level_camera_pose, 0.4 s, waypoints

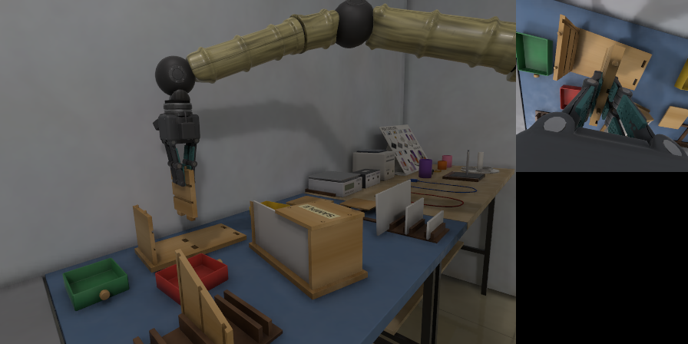R -186 112 659, -3 100 4, 78 0 63, 11. Base. Camera 306, -1 16 99, 100 5 0
R453528415497600504578500563011 B500500500

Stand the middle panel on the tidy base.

R453544419497600505578499562000
